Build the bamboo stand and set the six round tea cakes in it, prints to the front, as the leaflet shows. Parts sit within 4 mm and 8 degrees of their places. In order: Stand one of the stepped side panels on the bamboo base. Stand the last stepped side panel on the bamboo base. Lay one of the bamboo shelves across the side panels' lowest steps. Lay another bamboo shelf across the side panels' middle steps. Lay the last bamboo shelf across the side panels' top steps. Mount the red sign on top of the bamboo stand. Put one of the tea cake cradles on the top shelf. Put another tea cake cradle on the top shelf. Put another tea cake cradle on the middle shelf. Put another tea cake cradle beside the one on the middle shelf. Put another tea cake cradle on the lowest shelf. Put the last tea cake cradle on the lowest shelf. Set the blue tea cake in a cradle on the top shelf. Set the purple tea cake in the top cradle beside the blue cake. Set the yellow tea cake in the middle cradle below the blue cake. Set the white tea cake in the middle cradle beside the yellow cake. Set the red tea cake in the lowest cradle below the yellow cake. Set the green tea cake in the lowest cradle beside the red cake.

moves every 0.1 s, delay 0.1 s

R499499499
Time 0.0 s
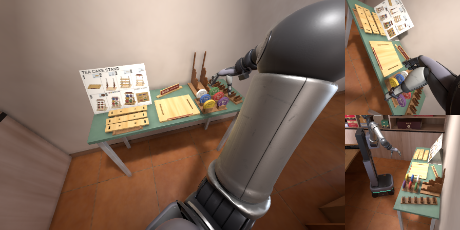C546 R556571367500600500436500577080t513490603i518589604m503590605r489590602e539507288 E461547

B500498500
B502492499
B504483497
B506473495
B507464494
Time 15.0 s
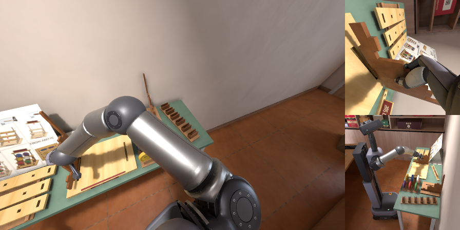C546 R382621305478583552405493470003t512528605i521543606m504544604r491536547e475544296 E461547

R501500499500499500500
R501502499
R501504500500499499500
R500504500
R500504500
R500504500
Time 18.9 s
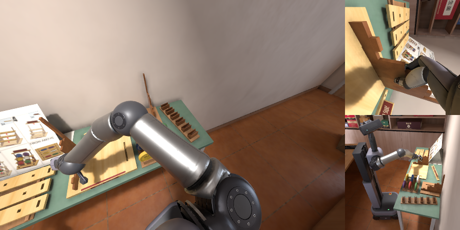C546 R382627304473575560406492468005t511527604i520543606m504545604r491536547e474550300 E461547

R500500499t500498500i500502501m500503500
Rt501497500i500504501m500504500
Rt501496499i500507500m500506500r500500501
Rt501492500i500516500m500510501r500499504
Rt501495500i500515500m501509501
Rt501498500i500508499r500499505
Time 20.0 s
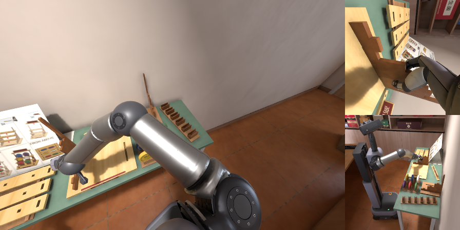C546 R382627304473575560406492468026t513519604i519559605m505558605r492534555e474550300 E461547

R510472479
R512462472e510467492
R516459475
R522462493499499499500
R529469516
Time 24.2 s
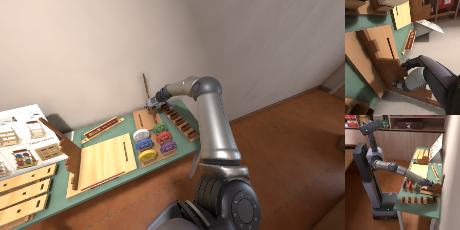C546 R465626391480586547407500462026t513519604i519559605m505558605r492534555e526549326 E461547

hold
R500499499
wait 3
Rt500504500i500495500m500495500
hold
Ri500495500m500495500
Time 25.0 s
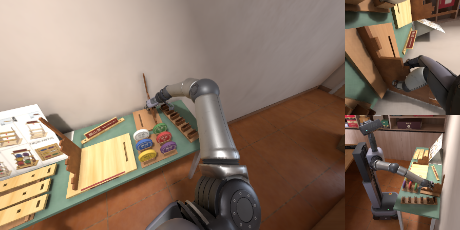C546 R465627391480586547407500462024t513520604i520558605m505557605r492534555e526550327 E461547

Rt500503501i500495500m500495500
Rt500503501i500495500m500495500
Rt500504500i500495500m500495500
Rt500506500i500495500m500495500
Rt500506500i500495500m500494500
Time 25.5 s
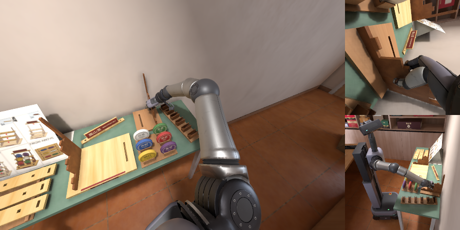C546 R465627391480586547407500462011t513526605i520549605m505549606r492534555e526550327 E461547

Rt500505500i500494500m500494500
Rt500504499i500498499m500498499
Rt501510496i499496498m500496497r500500499
Rt502517494i498494497m499494496r500500497
R500492499t502517494i498493497m499493496
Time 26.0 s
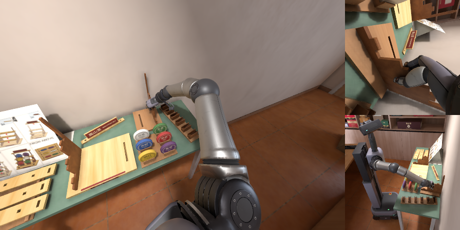C546 R465627391480586547407500462004t513529605i520546606m505545606r492534555e526550327 E461547

R499479499t502517494i498492497m499492496r500500498
R497465495r500500498
R495456488r500500498e502468488
R491450479e502461483
R488446472500499500500t501516494i499491496r500500498e502456478
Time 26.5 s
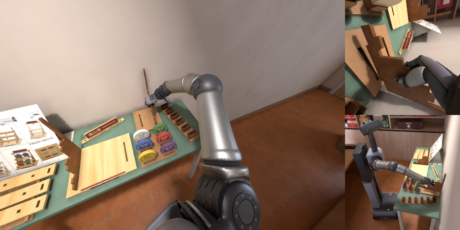C546 R465618390480586547408500462003t513530605i519546606m505545606r492534551e527544324 E461547

R484444466e501455474
R483444462
R481449457r500501498
R478454452
R475465447500499500500
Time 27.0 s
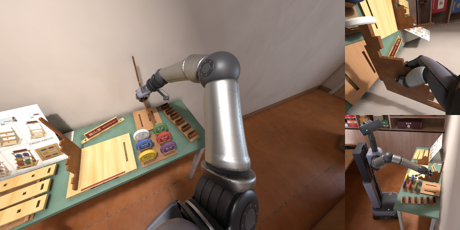C546 R457594375480586547408500461003t513530605i520546605m505545606r492535548e527522311 E461547

R473477442
R472492440r499501499
R472507440500499499500
R473521443
R475533447500499500500
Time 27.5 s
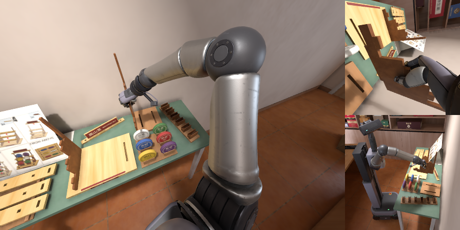C546 R447587354480586547408500461003t513530605i520546605m505545606r491536547e526514302 E461547

R477543452
R480549457500499500500
R482551462
R484550467500499500500
R487546476499499500500
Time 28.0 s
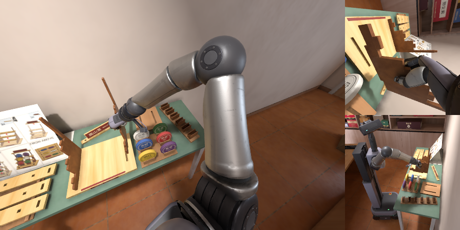C546 R437607332480586547409501460003t513530605i520545605m505545606r491536547e521522311 E461547

R490541487498499500500e491537528
R494530496497499499500e494529520
R497517500e497518512
R499506500499500500500e499507504
hold
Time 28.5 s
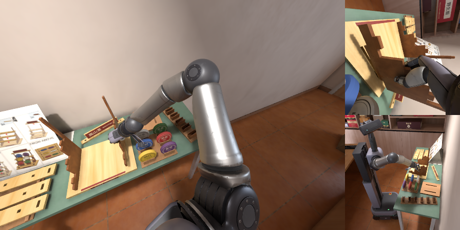C546 R434622328480587544409500459003t513530605i520545605m505545606r491536547e518533318 E461547

hold
hold
hold
hold
R499500498501499500500
R498501498501498500500
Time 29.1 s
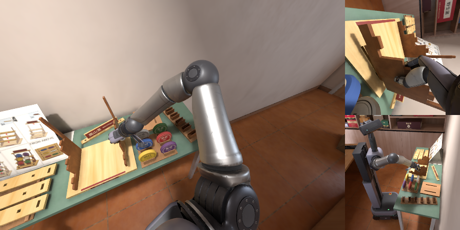C546 R434622328480587544409500459003t513530605i520545605m505545606r491536547e518533318 E461547

R497502498501498500500
R498503499
R498504499
R499504499
R499504500
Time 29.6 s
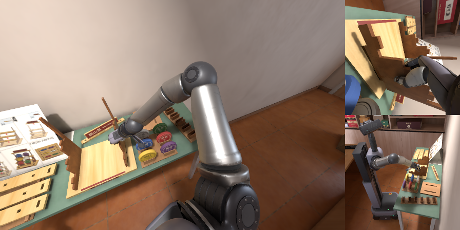C546 R433623328479587545410500457003t513530605i520545605m505545606r491536547e518534319 E461547

R499503501501500501500
hold
R500501499502500501500
R501502497503500501500
R501504495505500502500
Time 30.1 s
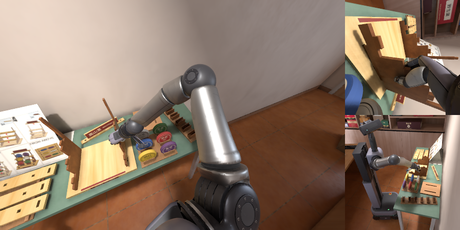C546 R433624329478586545410500457003t513530605i520545605m505545606r491536547e518536320 E461547

R501505495505500502500
R501505495504499502500
R501505496503500501500
R501504497502500501500
hold
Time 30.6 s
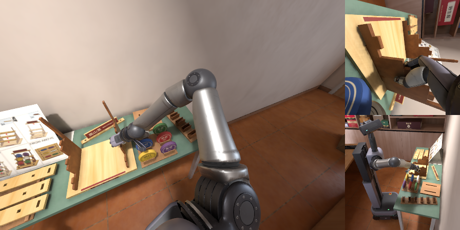C546 R434627327476583550410500457003t513530605i520545605m505545606r491536547e520541323 E461547

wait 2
Rt501514495i498492497
Rt500506498i499497499m500497498
Rt500499500i500501500m500501500
Rt500498500i500502500m500502500
Rt500497500i500503500m500503500
Rt500497500i500504500m500504500
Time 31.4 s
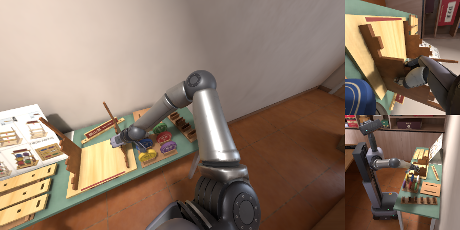C546 R434627327476583551410500457007t512527605i520547605m505547606r491536547e520541323 E461547

Rt500491500i500511500m500511500r500499503
Rt500494500r501498505
Rr501498506
Rr500499505
Rm501501500r500500504
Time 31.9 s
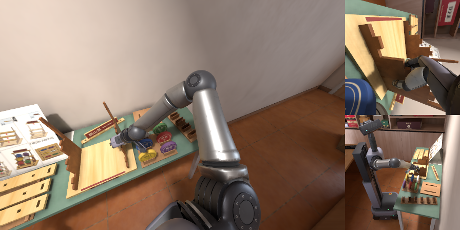C546 R434627327476583551410500457025t512520605i520558605m505558606r492534552e520541323 E461547

hold
hold
R502490493
R506478486
R509466479
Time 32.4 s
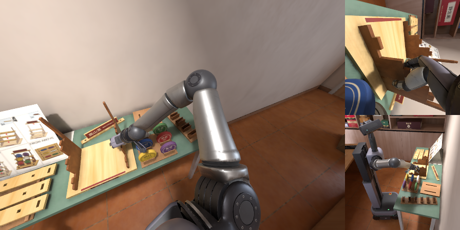C546 R434625326476583551410500457026t512520605i520559605m506559606r492534555e521539322 E461547

R511460475e513464480
R511457474497500498500
R511458474492500496500
R513467470487500494500
R516480463483500492500
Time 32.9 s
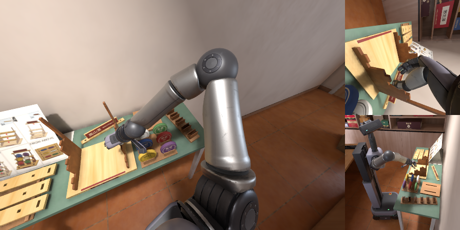C546 R439608315478587545410500457026t512520605i520559605m506559606r492534555e525521310 E461547

R514491467481500491500
R509497478480500491500
R498499502481500491500
R488499524481500492500e457496481
R483499536484500492500e455505490
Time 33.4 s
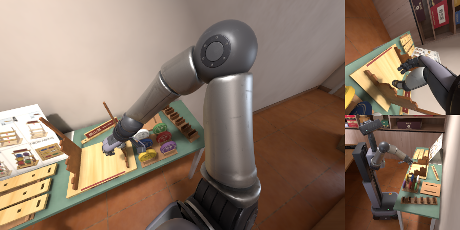C546 R443606308489597522410499457026t512520605i520559605m506559606r492534555e520512299 E461547

R483499536487500494500e461511499
R488499525492500496500e476510504
R494499512496500498500
R498499503
hold
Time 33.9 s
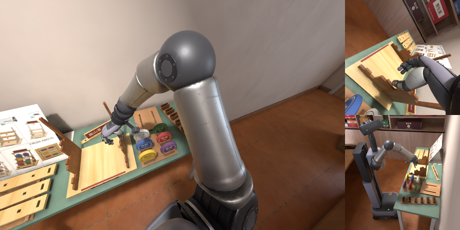C546 R438606318496600507410499457026t512520605i520559605m506559606r492534555e506514296 E461547

hold
hold
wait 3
B500503500
B500510500
B500518500
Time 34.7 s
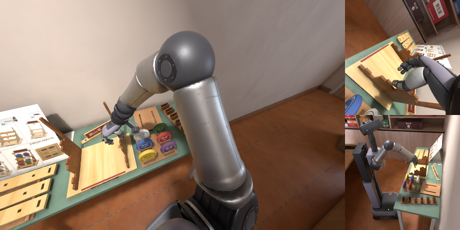C546 R438606318495600507410499457026t512520605i520559605m506559606r492534555e505514297 E461547

B500527500
B500535500
B500543500
B500549501
B499555501
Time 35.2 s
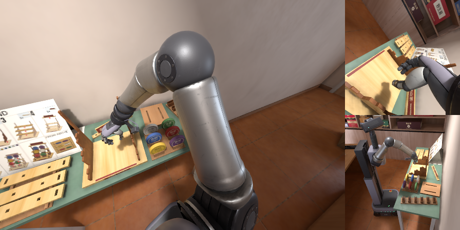C546 R437606318496600507410499457026t512520605i520559605m506559606r492534555e505514296 E461547

B499560501
B500565500
B500568500
B500571501
B499573501
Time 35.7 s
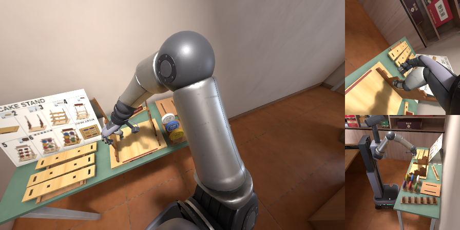C546 R438606318496600507410499457026t512520605i520559605m506559606r492534555e506514297 E461547

B500574501
B500574500
B500572500
B499570500
B499566501
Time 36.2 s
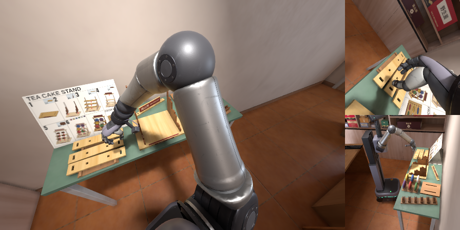C546 R438606319496600507410499457026t512520605i520559605m506559606r492534555e509514299 E461547

B500563501
B500558501
B500552500
B500545500
B500538500
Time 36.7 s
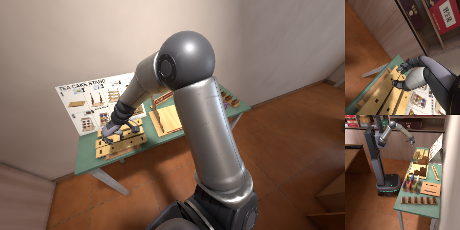C546 R438606319496600507410499457026t512520605i520559605m506559606r492534555e508514299 E461547

B499530501
B499522501
B500514500
hold
hold
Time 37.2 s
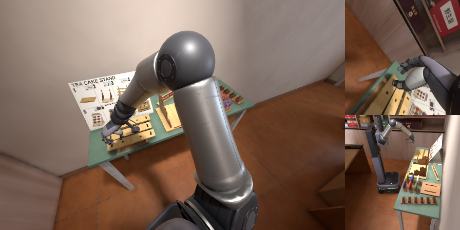C546 R438606319496600507410499457026t512520605i520559605m506559606r492534555e506514298 E461547

hold
hold
hold
hold
hold
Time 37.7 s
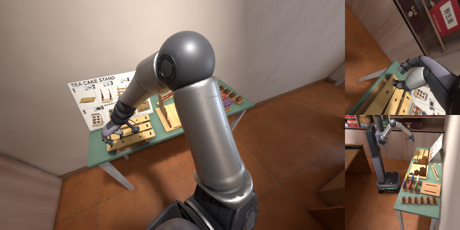C546 R438606319496600507410499457026t512520605i520559605m506559606r492534555e506514297 E461547

hold
R500503502500506500500t501497500i500503500m500503500
R501506504499512500500t501488500i500512500m500512500
R501510506499518500500t500482500i500518500m500518500
R502512508499521500500
R501514509499524500500
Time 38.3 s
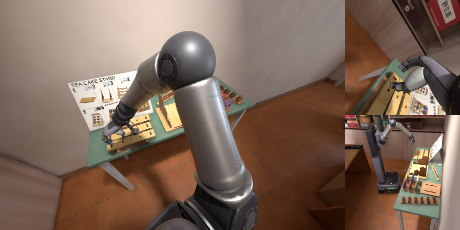C546 R438609320496600506405499470054t513507605i520573606m506573606r492534555e506515298 E461547

R501514510499525500500
R501514510499525501500
R502514510499525501500
R502514509499525500500
R502514510499525500500
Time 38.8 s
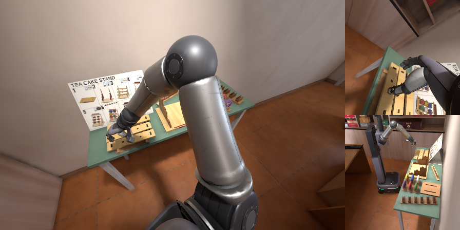C546 R439615325498600505400498506063t512501605i520577605m506577606r492534555e510518304 E461547

R502514509499524500500
R502514510499524501500e520526531
R502514510499524501500e516527528
R502514510499525500500e510525523
R501514510499525500500e502521516
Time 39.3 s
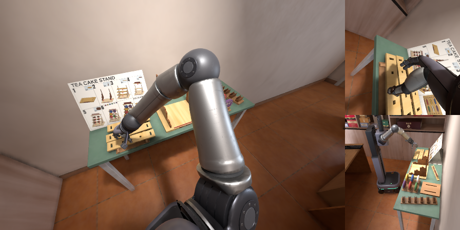C546 R440621329499600504407498537063t512501605i520577605m506577606r492534555e515526313 E461547

R501513510499525500500
R501513510499525501500
R502514510499525500500
R502514509499524500500
R502514509499524500500
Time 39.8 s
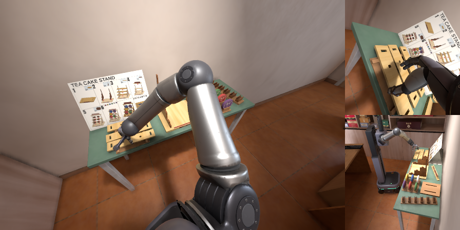C546 R441627334500600502430499571063t512501605i520577605m506577606r492534555e513534318 E461547

R501514509499524500500
R501514509499524500500
R501512508499520500500
R501509506500516500500
R501505503500510500500
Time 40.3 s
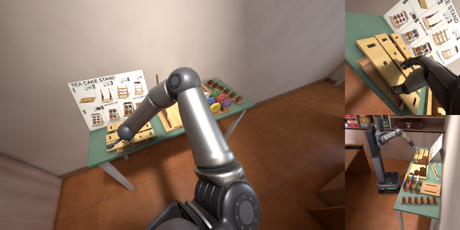C546 R441633338500600500457500590063t512501605i520577605m506577606r492534555e506538318 E461547

hold
hold
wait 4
R500500499
R500503499
R501505499
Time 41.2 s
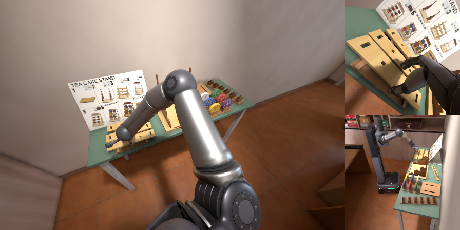C546 R442634338500600500463500593063t512501605i520577605m506577606r492534555e506539318 E461547

R501506499
R501506499
R500506499
R500507499
R500507499
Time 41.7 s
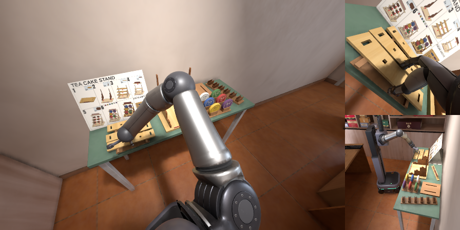C546 R442637338500600500463500593063t512501605i520577605m506577606r492534555e504541319 E461547

R500507499
R500507499
R500508499
R499497500
hold
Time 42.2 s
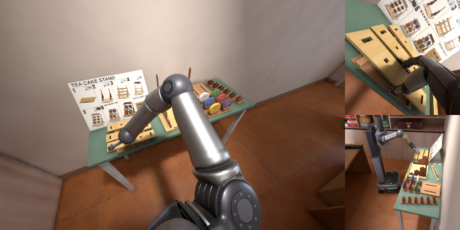C546 R442640339500600500463500593063t512501605i520578605m506577606r492534555e503542319 E461547

R500493499
hold
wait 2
R500500498
R501501497
R502501494
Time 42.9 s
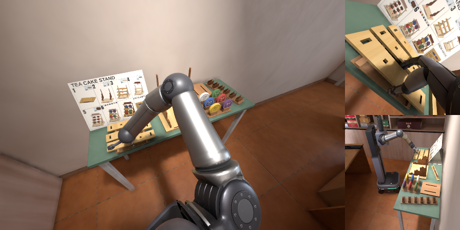C546 R442639338500600500463500593063t512501605i520577605m506577606r492534555e504541319 E461547

R502501492
R503500491
R503498490
R503495492
R501492495
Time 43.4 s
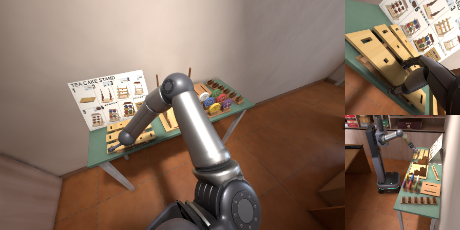C546 R443639336500600500463500593063t512501605i520578605m506578606r492534555e504541319 E461547

R499492502
R496493508
hold
R497497505
R499499501
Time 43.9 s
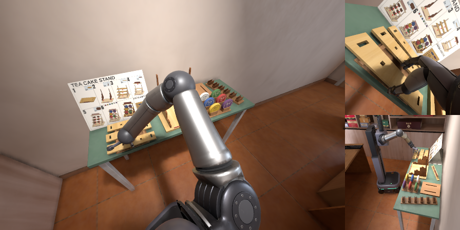C546 R443637337500600500463500593063t512501605i520577605m506578606r492534555e505539319 E461547

R500499500501500501500
hold
hold
R500499499500500500500
R500504496
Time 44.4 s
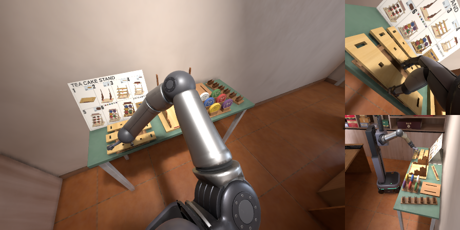C546 R442636338499600500463499593063t512501605i520577605m506578606r492534555e505539319 E461547

R502512493499500499500
R502516492
R502512494
hold
hold
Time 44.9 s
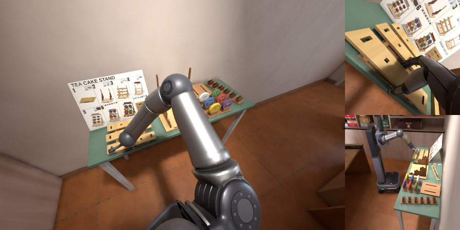C546 R443641336500600499463501593063t512501605i520577605m506578606r492534555e503542319 E461547

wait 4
Rt500504500i500495500m500495500
hold
Ri500495500m500495500
Rt500504500i500495500m500495500
Ri500495500m500495500
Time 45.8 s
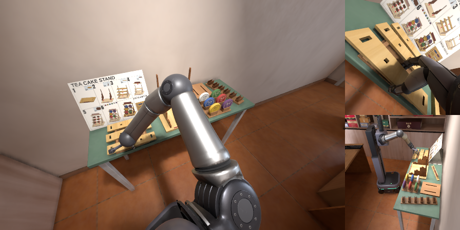C546 R443641336500600499463501593055t512505605i520572605m506572606r492534555e503542319 E461547

Rt500504500i500495500m500495500
Ri500498500m500498499
Rt501515499i499494499m500494498r500500498
Rt502525497i499490499m499490498
Rt502527496i499488499m499488498r500500497
R502492499t502527495i499486498m499486497
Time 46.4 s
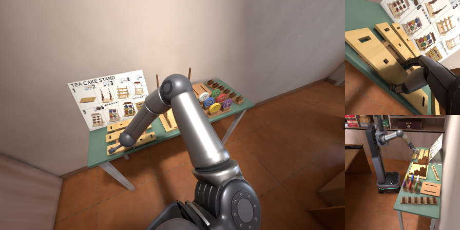C546 R443641335500600499463501593049t513508605i520569605m505569605r492534553e503542319 E461547

R506481499r500500498
R518474501m500486497r500500498
R537476502r500500498
R553481505500499500500e554483504
R564485507t501527495r500500498e564487503
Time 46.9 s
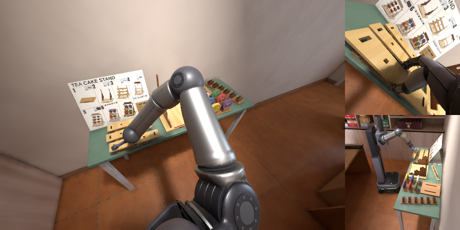C546 R453633337500600500463500593048t513508605i520569605m505569605r492534550e515535319 E461547

R566486511e570489499
R566486515e570490492
R564486521500499499500r500501499e569493487
R561485525
R559486530
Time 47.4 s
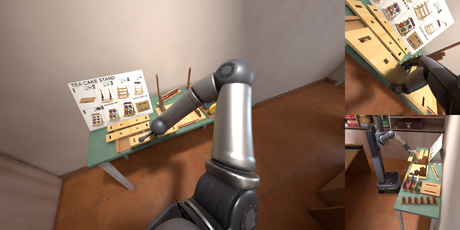C546 R478628343500600499462501592048t512508605i520569605m505569605r492534548e538532318 E461547

R557486534501499500500
R555488538r500501499
R553490543
R550492547500499499500
R547495551
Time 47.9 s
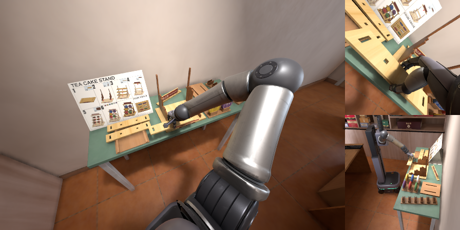C546 R502624359500600500460500592048t512508605i520569605m505569605r492536547e556528309 E461547

R542497552
R538501550
R529508541501499500500
R518518526
R509521512
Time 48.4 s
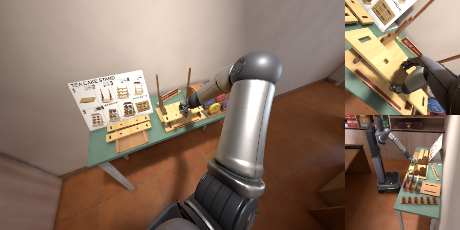C546 R519626380500600500459500591048t512508605i520569605m505569605r492536547e545527312 E461547

hold
R501505500
hold
hold
hold
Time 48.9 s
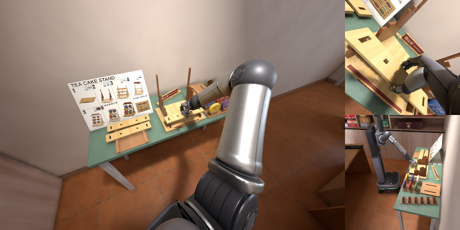C546 R520629381500600500459500591048t512508605i520569605m505569605r492536547e548530314 E461547

hold
hold
hold
R499499499
R498500499
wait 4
R499501499
R499503500499501499500
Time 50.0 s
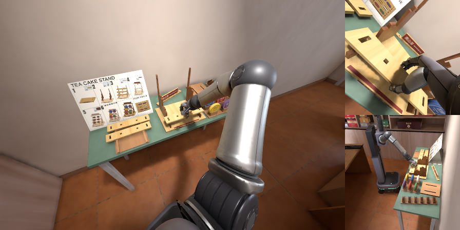C546 R519630381500600500459500591048t512508605i520569605m505569605r492536547e549531314 E461547

R499505500
R499506500
R500506500
R500506499
R500506500
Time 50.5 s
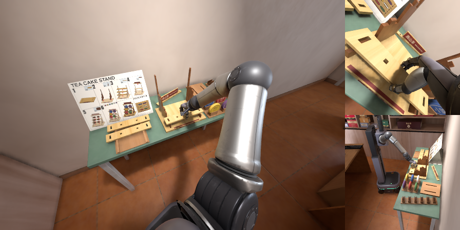C546 R519632381501600499460501592048t512508605i520569605m505569605r492536547e548532316 E461547

R499505499
R500506499
R499506499
hold
hold
